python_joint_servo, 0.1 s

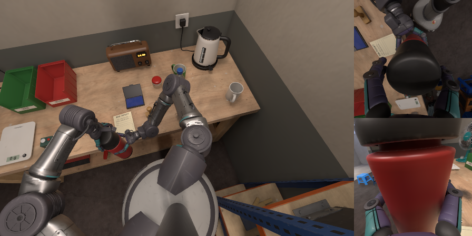R joints 81 49 46 116 -86 45 62, 326 -53 1006, 55 83 -2, 83 -55 0, 63, tips 0 -36 96, 8 38 97, -8 38 97. L joints 102 -2 92 76 101 94 -166, 323 -62 1107, 0 0 -100, -43 90 0, 81, tips 0 47 96, 8 -46 97, -8 -46 97. Torso joints 427. Camera 11 -52 1643, 21 -36 -91, -86 -50 0
right.servo_j([1.413, 0.849, 0.811, 2.022, -1.500, 0.792, 1.075])
right.gripper.move(0.063)
right.move_thumb(0.000, -0.036, 0.096)
right.move_index(0.008, 0.038, 0.097)
right.move_middle(-0.008, 0.038, 0.097)
left.servo_j([1.778, -0.040, 1.597, 1.321, 1.766, 1.640, -2.902])
left.gripper.move(0.081)
left.move_thumb(0.000, 0.047, 0.096)
left.move_index(0.008, -0.046, 0.097)
left.move_middle(-0.008, -0.046, 0.097)
torso.move(0.427)

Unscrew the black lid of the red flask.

right.servo_j([1.416, 0.851, 0.811, 2.027, -1.496, 0.789, 1.071])
right.gripper.move(0.048)
right.move_thumb(0.000, 0.005, 0.084)
right.move_index(0.008, 0.001, 0.090)
right.move_middle(-0.008, 0.001, 0.090)
left.servo_j([1.778, -0.039, 1.597, 1.323, 1.766, 1.640, -2.901])
left.gripper.move(0.074)
left.move_thumb(0.000, 0.042, 0.096)
left.move_index(0.008, -0.042, 0.097)
left.move_middle(-0.008, -0.042, 0.097)
